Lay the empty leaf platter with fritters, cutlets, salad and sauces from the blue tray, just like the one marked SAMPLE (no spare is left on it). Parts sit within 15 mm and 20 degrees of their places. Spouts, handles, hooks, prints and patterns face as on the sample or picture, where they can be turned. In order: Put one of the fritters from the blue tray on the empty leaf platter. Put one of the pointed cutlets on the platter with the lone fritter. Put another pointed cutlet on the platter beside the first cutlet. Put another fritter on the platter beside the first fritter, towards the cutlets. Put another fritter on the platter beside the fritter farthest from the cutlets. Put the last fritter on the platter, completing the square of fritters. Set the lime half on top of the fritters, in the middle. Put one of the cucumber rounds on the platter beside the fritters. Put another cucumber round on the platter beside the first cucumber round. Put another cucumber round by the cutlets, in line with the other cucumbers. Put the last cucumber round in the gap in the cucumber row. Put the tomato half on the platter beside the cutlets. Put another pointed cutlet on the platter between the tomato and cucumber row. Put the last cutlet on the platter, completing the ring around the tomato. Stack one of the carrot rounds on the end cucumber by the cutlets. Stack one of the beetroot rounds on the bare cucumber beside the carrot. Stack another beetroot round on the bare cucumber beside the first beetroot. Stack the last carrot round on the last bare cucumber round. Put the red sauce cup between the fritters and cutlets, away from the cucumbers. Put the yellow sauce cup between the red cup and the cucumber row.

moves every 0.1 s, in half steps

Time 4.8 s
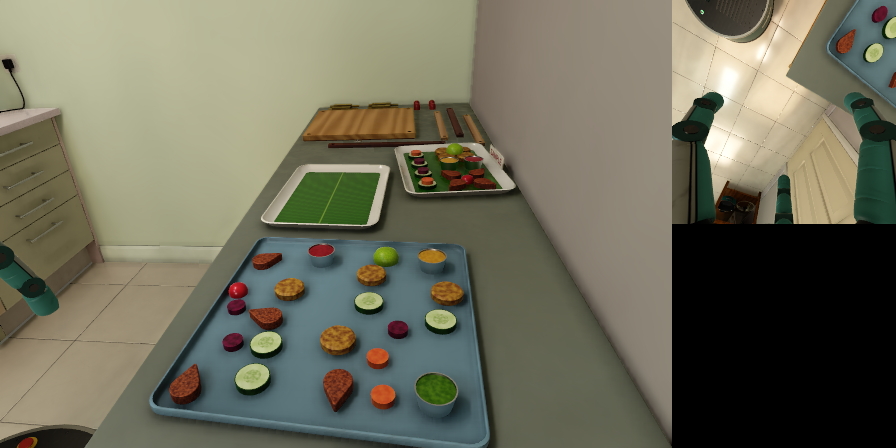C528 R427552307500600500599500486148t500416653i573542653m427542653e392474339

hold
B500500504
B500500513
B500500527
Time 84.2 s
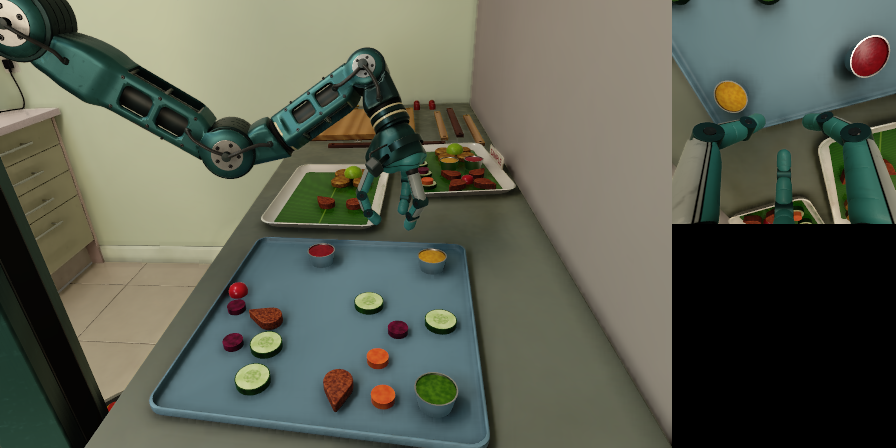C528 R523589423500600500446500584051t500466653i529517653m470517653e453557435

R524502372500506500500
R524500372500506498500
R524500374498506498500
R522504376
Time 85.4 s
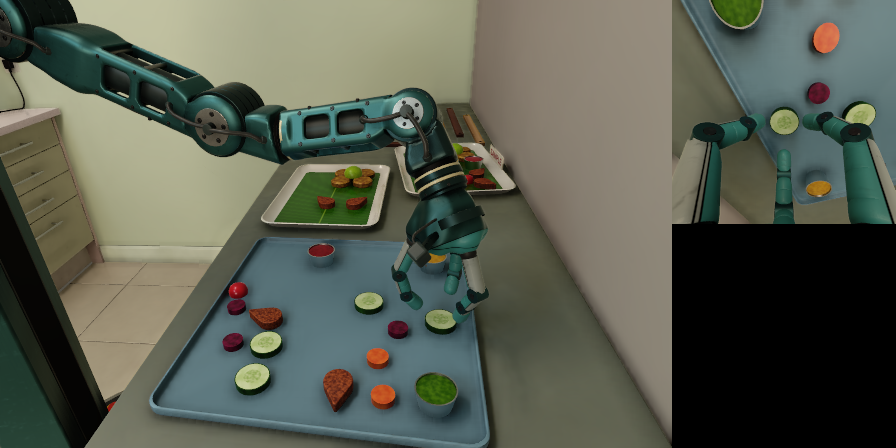C528 R532596374500600500452500588051t500466653i529517653m470517653e461539409

hold
R500514500
R500528500
R500532500
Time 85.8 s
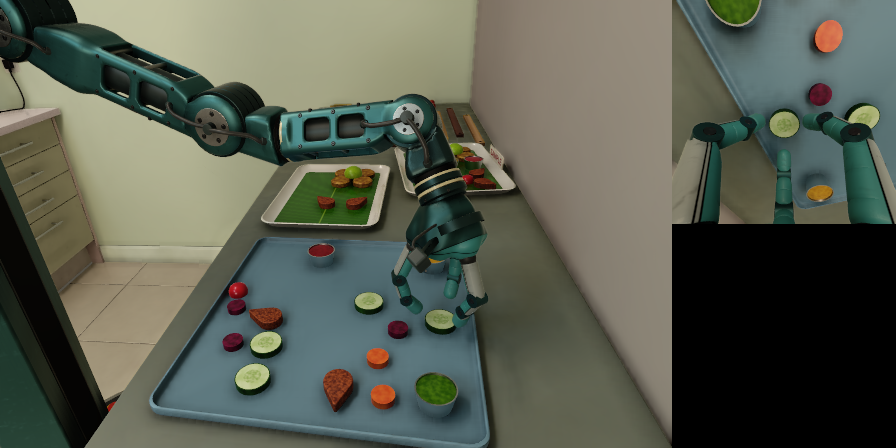C528 R532598374500600500452500588051t500466653i529517653m470517653e461539409

R500528502
R500522502
R500516500498500500500t500503500i497498500m504498500
Rt500506500i495497500m506497500
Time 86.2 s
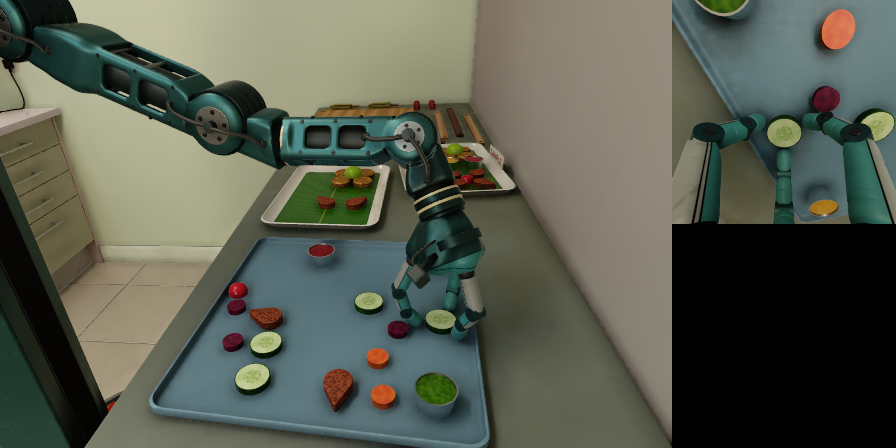C528 R532603374500600500452500588050t500467653i529517653m471517653e461538409

R500502500
Rt500506500i495497500m506497500
Rt500506500i499500500m502499500
Rt500503499i496498498m504497498
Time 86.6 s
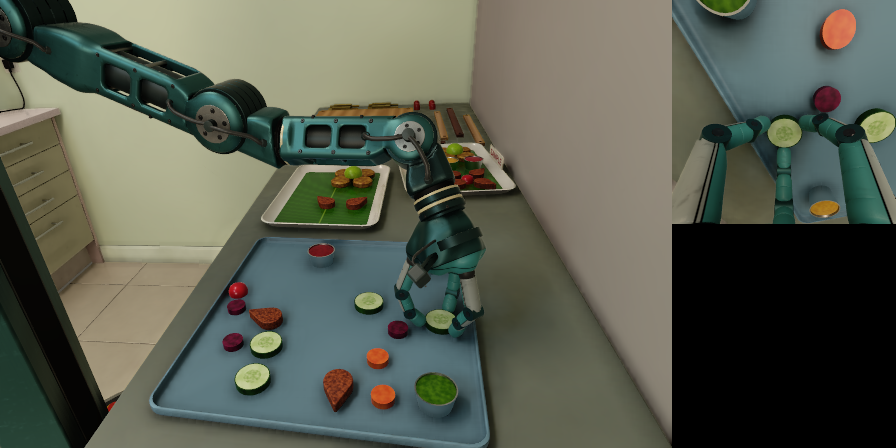C528 R533603374500600500452500588041t500473653i526515653m475515653e461538409

Rt500505497i491495496m509495496
hold
R500500500
R500492500
R500480502
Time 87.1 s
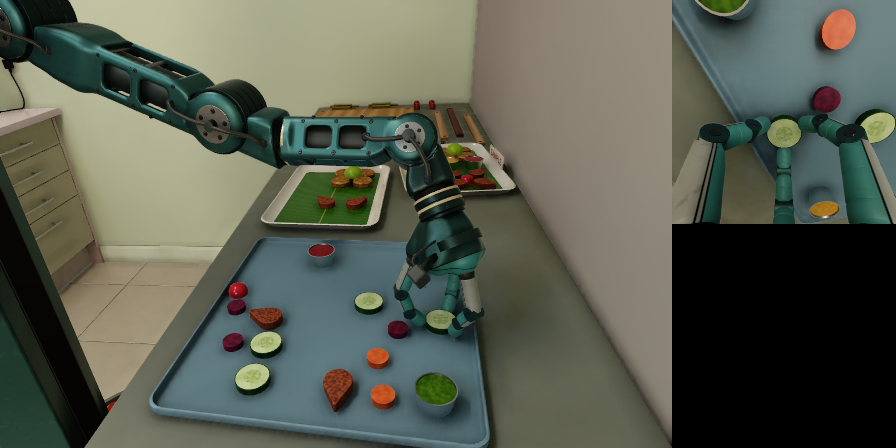C528 R532603374500600500452500588039t500473652i524514652m476514652e461538409

R497460510
R492448525500498500500
R480452557500496500500
R468466590500492500500
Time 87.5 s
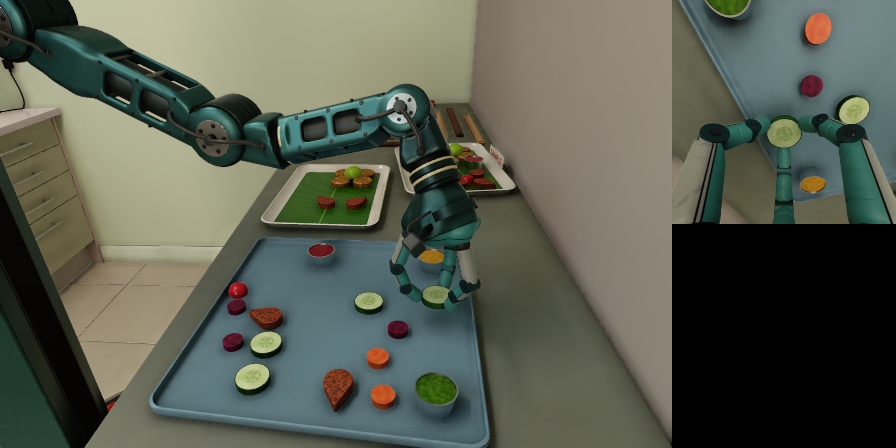C528 R531594379500600499451501587039t500473652i524514652m476514652e459545413

R460484615500490500500
R458494623500490502500
R458500625502490502500
R458502623502490502500
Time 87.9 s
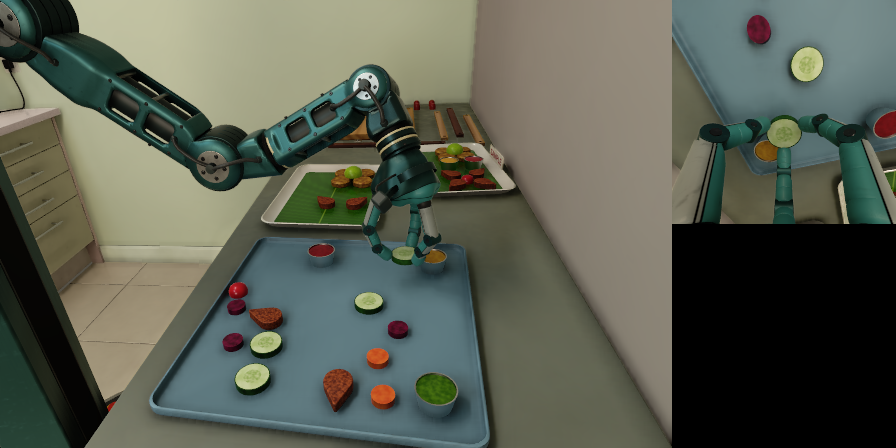C528 R522591404501600499445501584039t500473652i524514652m476514652e451559425

R456502623500490502500
R456500625500490502500
R458500625500490502500
R458502625502490502500
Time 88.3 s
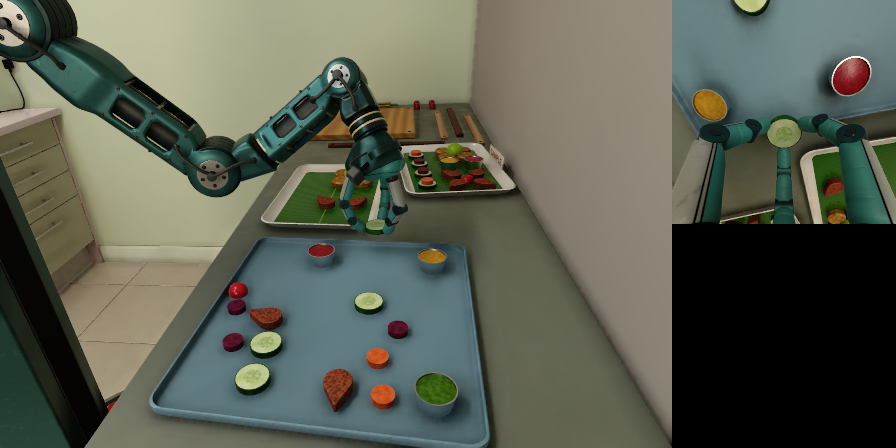C528 R513591429501600499439501579039t500473652i524514652m476514652e445566438

R458502625502490502500
R458500623500490500500
R458500623500490500500
R458500623500490502500
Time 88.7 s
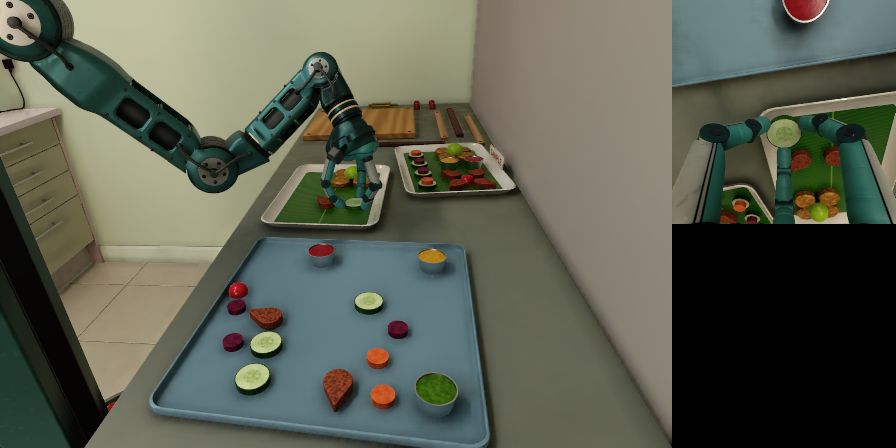C528 R505592455501600499434501575039t500473652i524514652m476514652e439569450

R458500623500490502500
R458500623502490502500
R458500623502490500500
R458500623502490500500
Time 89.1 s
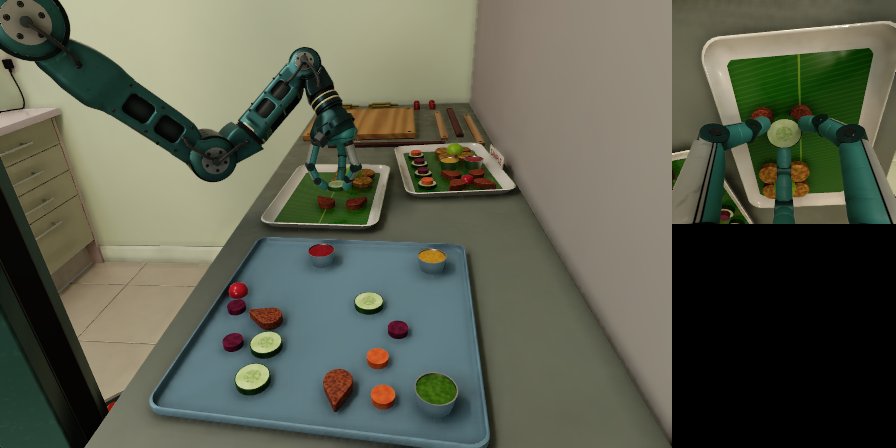C528 R496592480500600500429501570039t500473652i524514652m476514652e435568463

R458500623500490500500
R458500621500490502500
R460502619500490500500
R461506613502490500500
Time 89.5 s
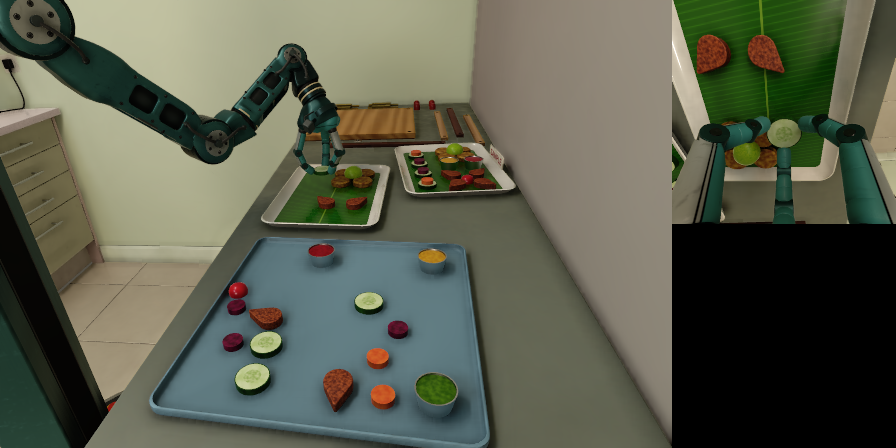C528 R487592505500600499424501565039t500473652i524514652m476514652e431563476

R466514594502492500500
R475520572502494500500
R485524543
R493520520
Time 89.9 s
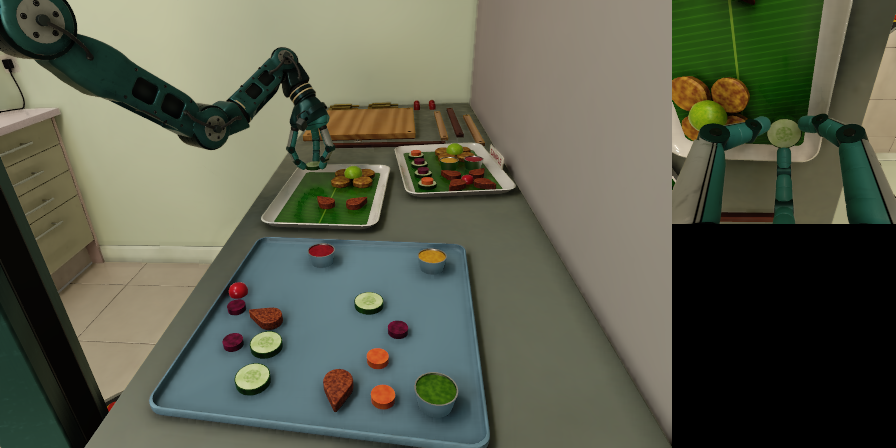C528 R481596521500600499421501561039t500473652i524514652m476514652e428559483

R498512506
hold
hold
hold
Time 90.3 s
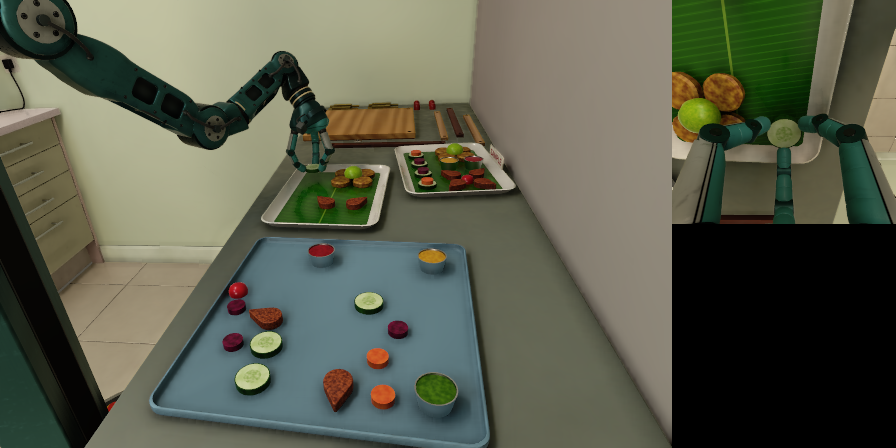C528 R481597522500600500421500561039t500473652i524514652m476514652e427559484

R500510498
R500520498
R500524498
R502520498
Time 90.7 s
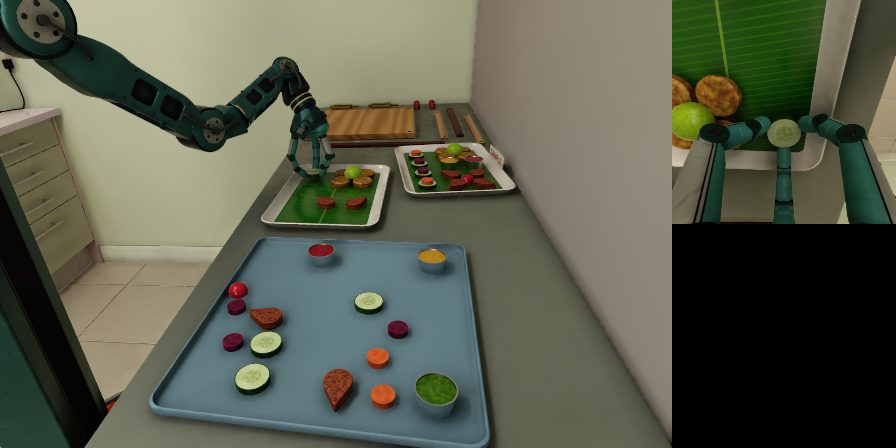C528 R481601522500600500421500561039t500473652i524514652m476514652e427560483

R500516500
R500512500t500504499i495497498m506497498
Rt500501500i498499500m502499500
Rt500499500i501500500m499500500
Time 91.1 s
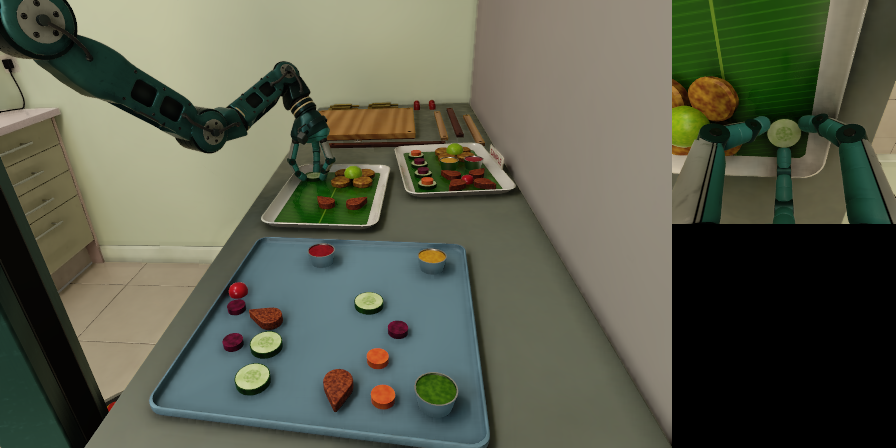C528 R481603522500600500421500561040t500472652i525514653m475514653e427560482

Rt500499500i501501500m499501500
Rt500498500i502501500m498501500
Rt500498500i502501500m498501500
Rt500497500i502501500m498501500
Rt500497500i502501500m498501500
hold
hold
Rt500499500
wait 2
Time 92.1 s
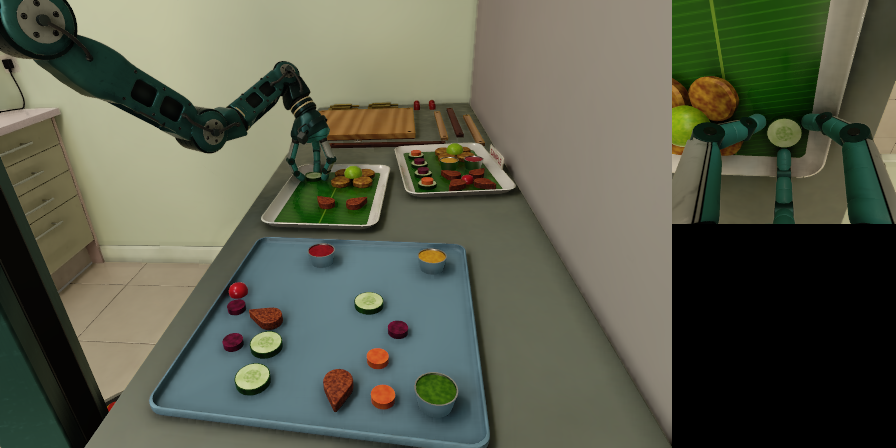C528 R481603522500600500421500561049t500467652i528516653m472516653e427560482

R500490500
R500478498
R503460488
R506448468t500498500i502501500m498501500
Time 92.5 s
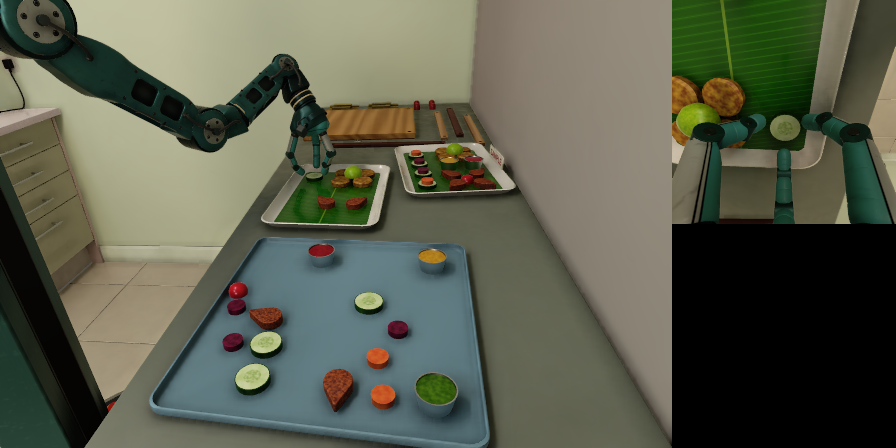C528 R482597520501600500421501561050t500467652i529516653m471516653e427560482

R513454431
R521470394
R526486372
R525496366
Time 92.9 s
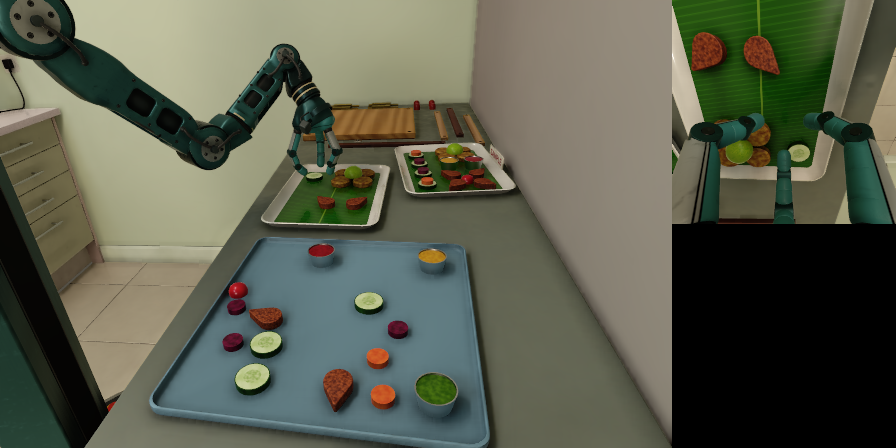C528 R486591498501600500421500561053t500465652i530517653m470517653e429566473

R525500366
R527502366
R527500366
R525500364
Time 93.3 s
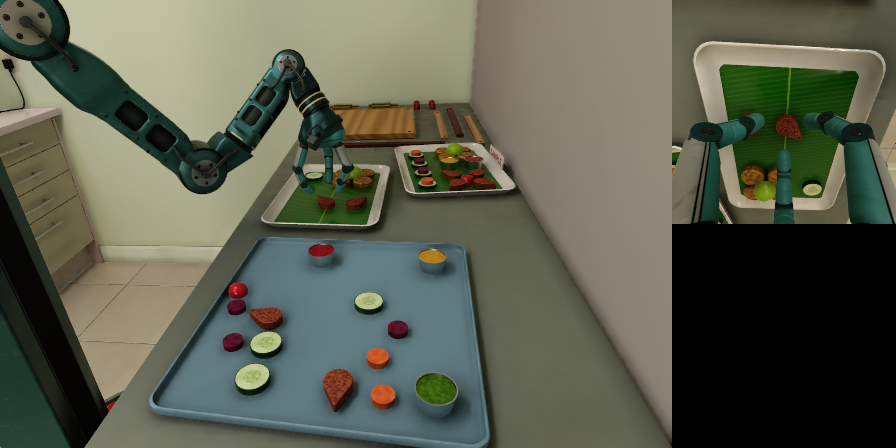C528 R491592471500600500421500561054t500465652i530517653m470517653e430573458

R525500366
R527500366
R527500366
R527500366
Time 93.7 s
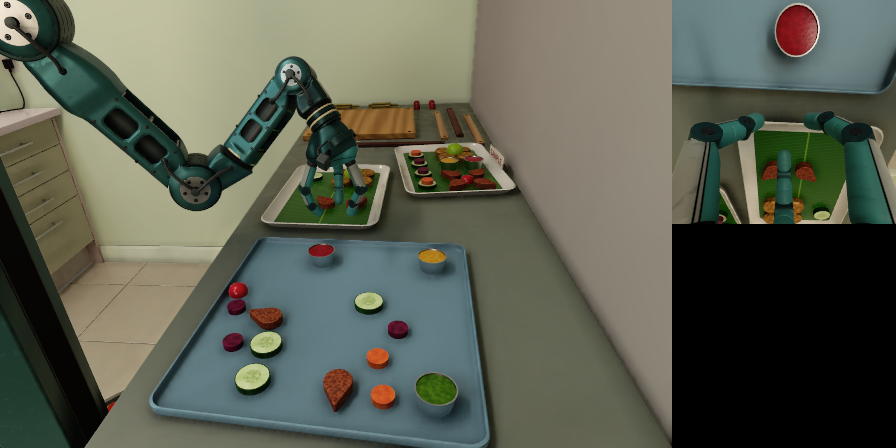C528 R497592443500600500421500561054t500465652i530517653m470517653e432575444

R527500366
R527500366498498500500
R525500368
R525500368
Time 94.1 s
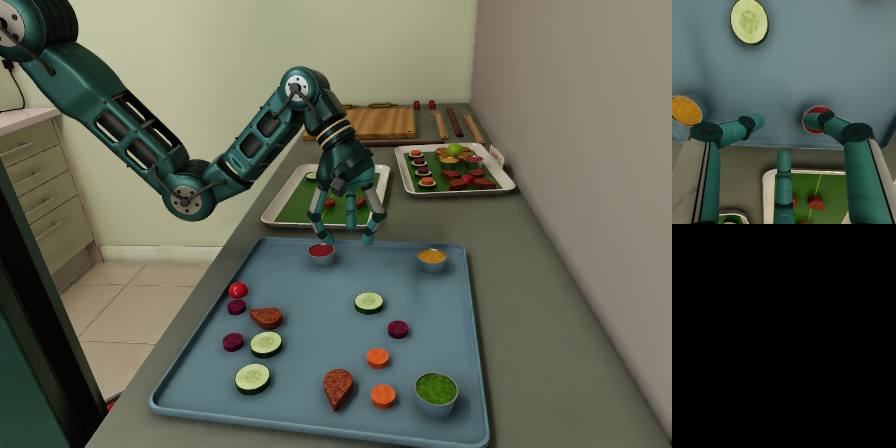C528 R502592415500600500420500560054t500465652i530517653m470517653e435574431

R525502370
R524504376
R519508396
R515512421
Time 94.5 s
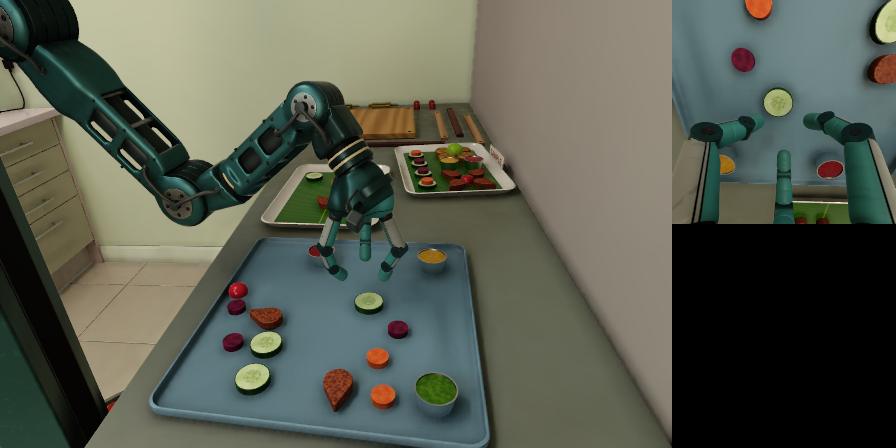C528 R507593391500600500420500560054t500465652i530518653m470517653e439570419

R509514453
R505514478
R502510494
hold
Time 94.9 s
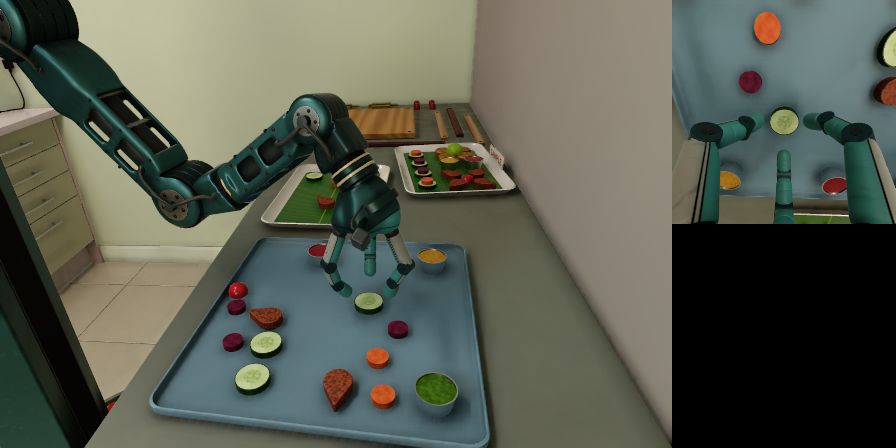C528 R508595387500600500420500560054t500465652i530518653m470517653e439569415

R500500500
hold
R500502500
R500514502
R500528502
R500532500
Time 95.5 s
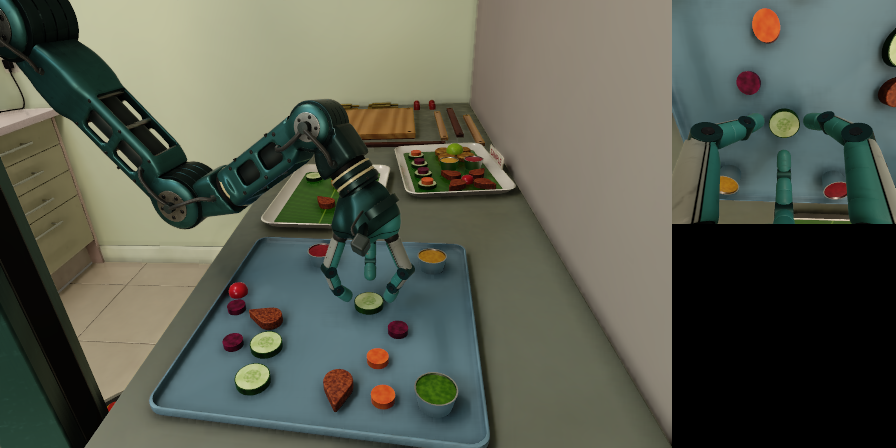C528 R508598387500600500420500560054t500465652i530518653m470517653e438570416

R500528500502502500500
R500522500
R500516500500500500500t500503500i497498500m503498500
R500508500t500505500i495497500m505497500
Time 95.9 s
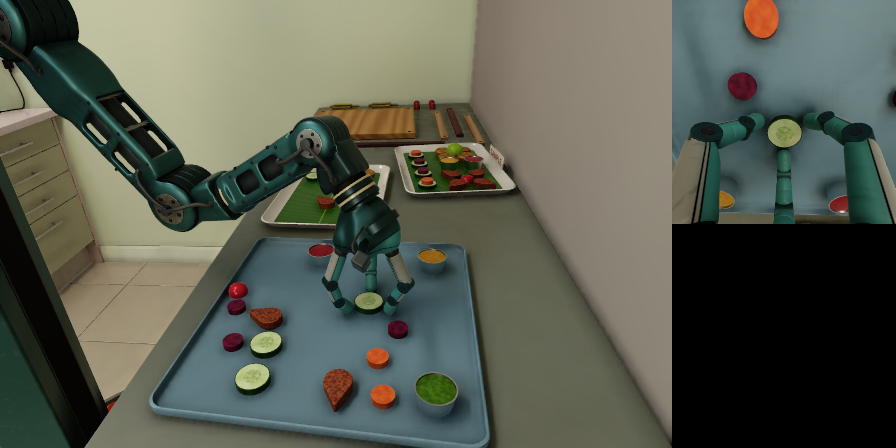C528 R508603387500600500421500561052t500465652i530517653m470517653e436571416

Rt500505500m505497500
Rt500505500i495497500m505497500
Rt500505500i495497500m505497500
Rt500505500i498499500m502499500
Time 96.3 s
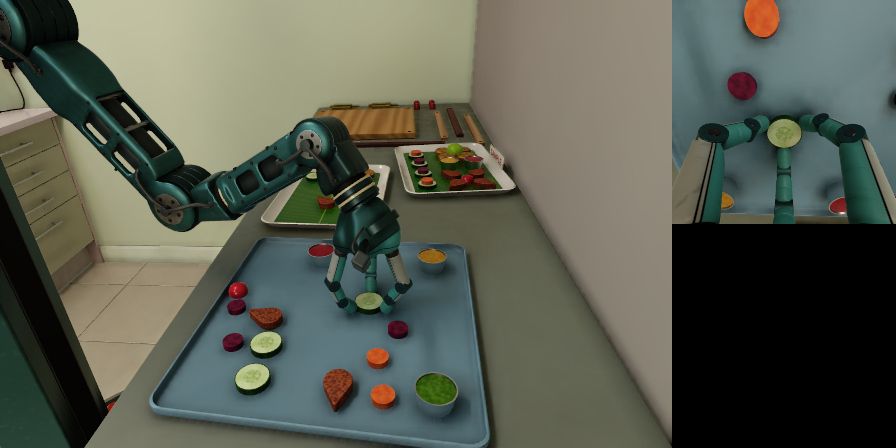C528 R508603387500600500421500561041t500472653i525514653m475515653e436571416

Rt500502499i497498498m504498498
Rt500504498i492496497m508495497
R500500500t500505498i491495497m509495497
R500492500i492496497
R500480502
R497460514
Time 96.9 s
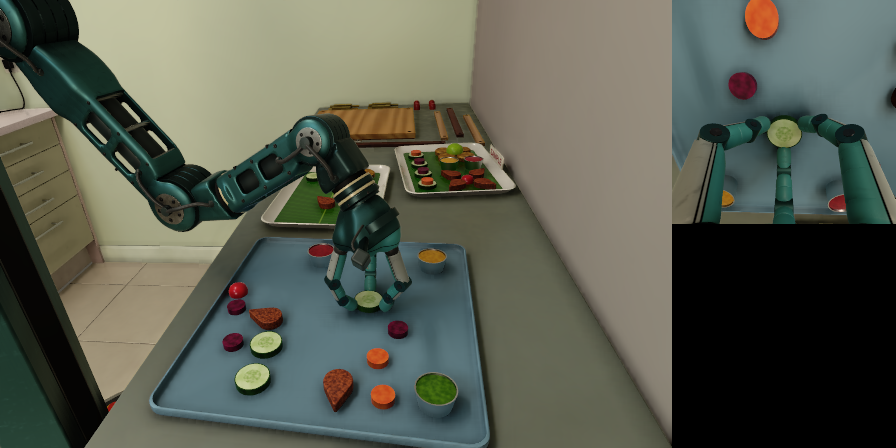C528 R508602387500600500421500561039t500472652i524514652m476514653e437571416

R492446533500498500500m507496497
R483452569500496500500
R475466602500494500500
R468484624500494502500
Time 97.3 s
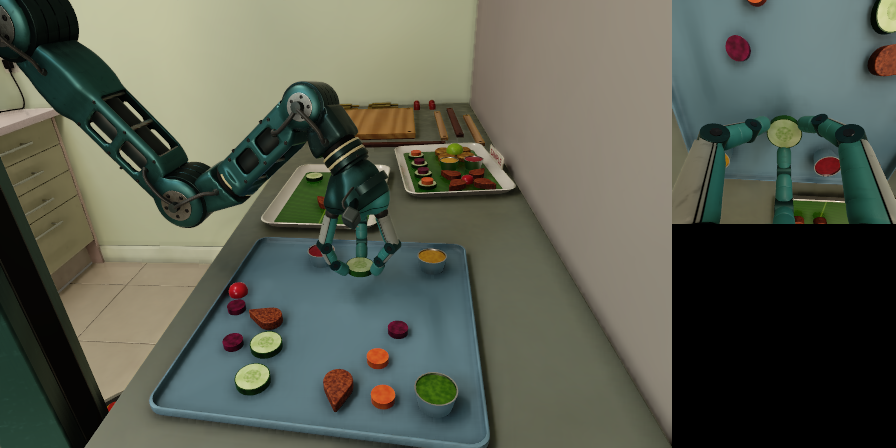C528 R505592399501600500419501559039t500472652i524514652m476514652e437572422

R467494633500494502500
R467500633500494502500
R467502633502494500500
R469500632502492500500
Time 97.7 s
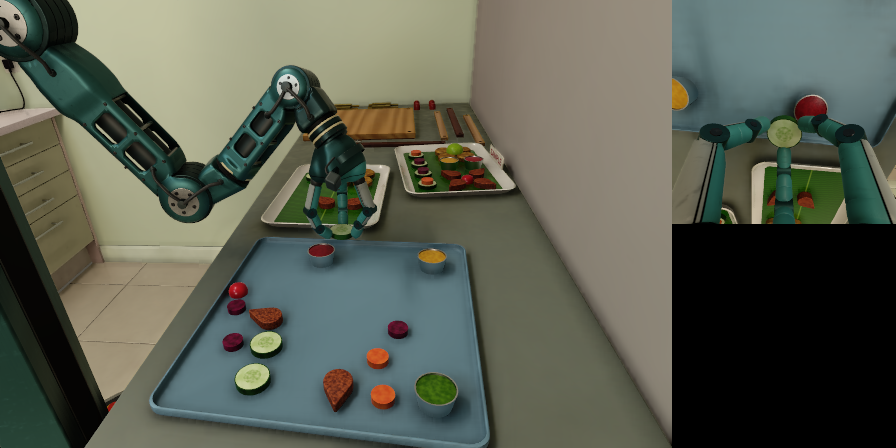C528 R498592427501600500417501555039t500472652i524514652m476514652e432576435

R467500633500492502500
R467500631500494502500
R467502631500494502500
R467500631502494500500
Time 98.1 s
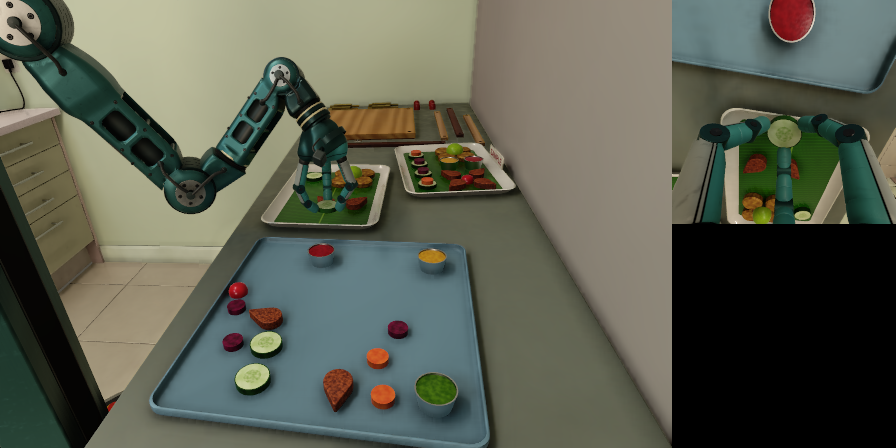C528 R491592454500600499414500551039t500472652i524514652m476514652e428577447

R469500632502492500500
R467500633502492502500
R469500630500494502500
R468502628500494500500
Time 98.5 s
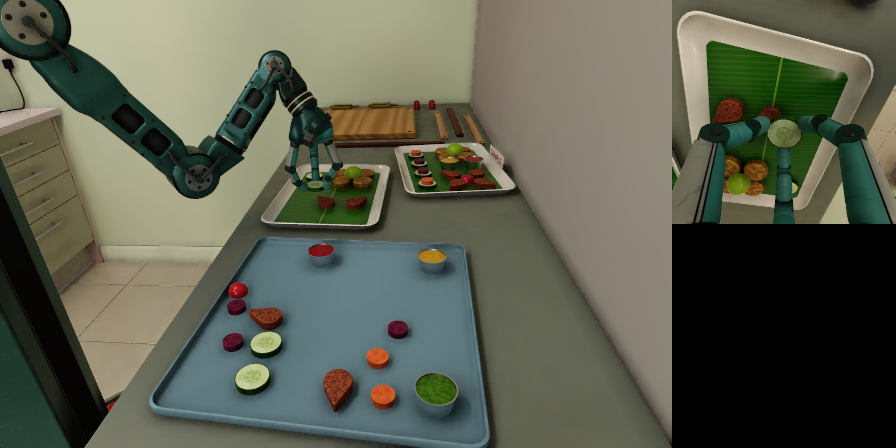C528 R484592481500600499412500547039t500472652i524514652m476514652e426575460

R470508620502494500500
R474516598502494500500
R481522573
R489524543
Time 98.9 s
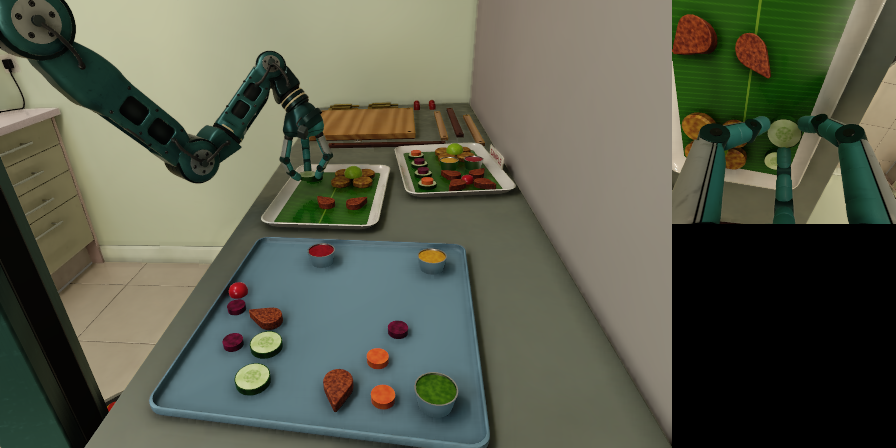C528 R479595502500600499410500544039t500472652i524514652m476514652e423571470

R497520518502498500500
R500512504
hold
hold
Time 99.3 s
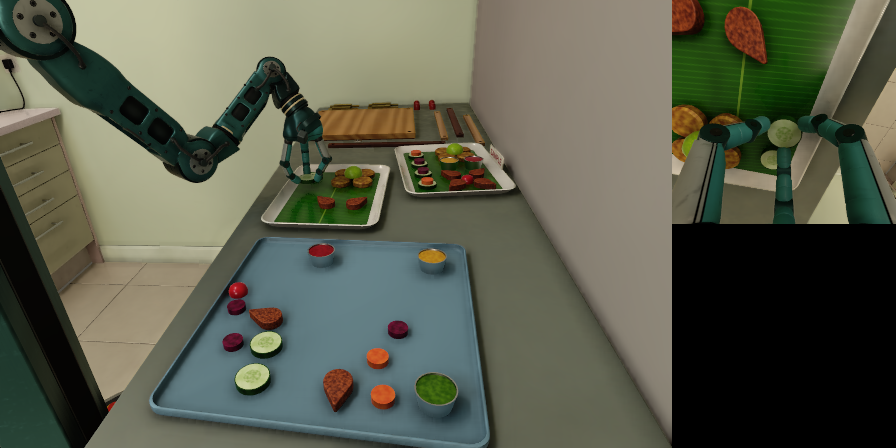C528 R478598505500600500410500543039t500472652i524514652m476514652e422572470

hold
R500510500
R500520500
R498522500
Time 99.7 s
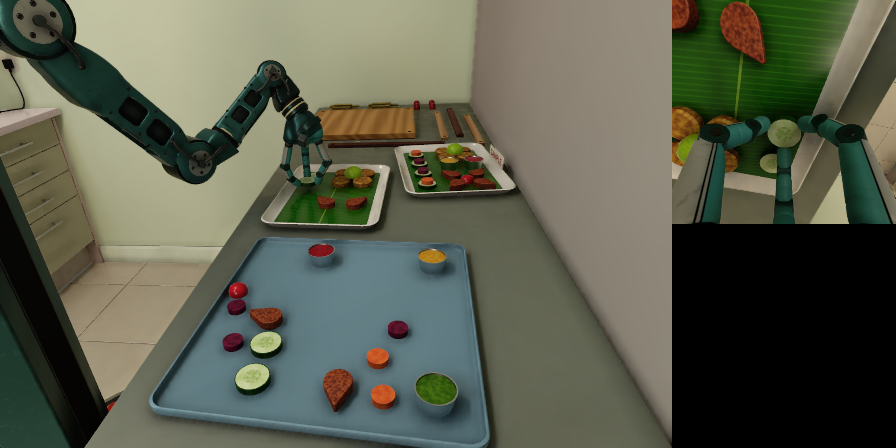C528 R478600505500600500410500543039t500472652i524514652m476514652e422572470

R498520500
R500514500
R500510500t500504498i495497498m505497498
Rt500501500i498499500m502499500
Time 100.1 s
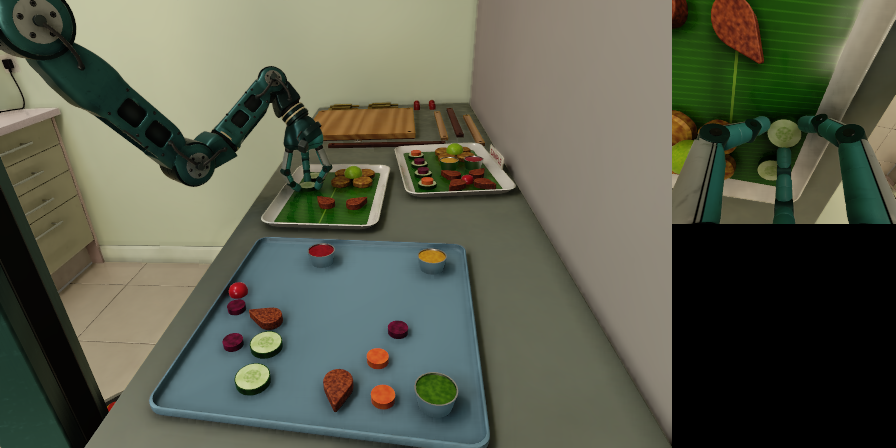C528 R478603505500600500410500543039t500472652i524514652m476514652e421573469

R500502500t500499500i501500500m499500500
Rt500499500m499501500
Rt500498500i501501500m498501500
Rt500497500i502501500
Rt500497500i503502500m498501500
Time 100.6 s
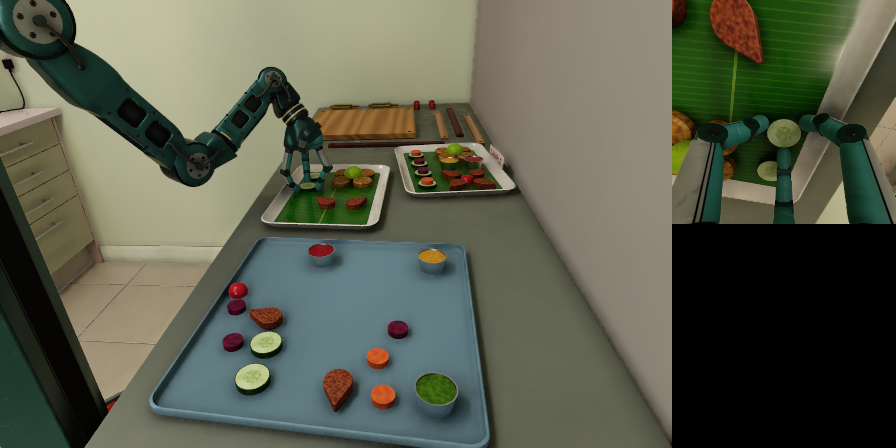C528 R478603505500600500410500543044t500470652i526515653m474515653e421573469

Rm498501500
Rt500499500
Rt500499500
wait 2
R500492500
R500480498
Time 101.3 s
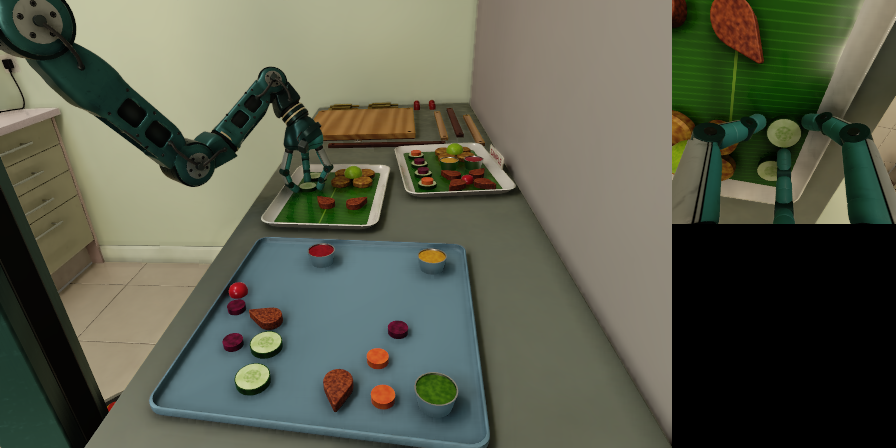C528 R478603505500600500410500543049t500467652i528516653m472516653e421573469

R499460488
R498448472t500498500i502501500m498501500
R498454438500504500500
R496468404500508502500
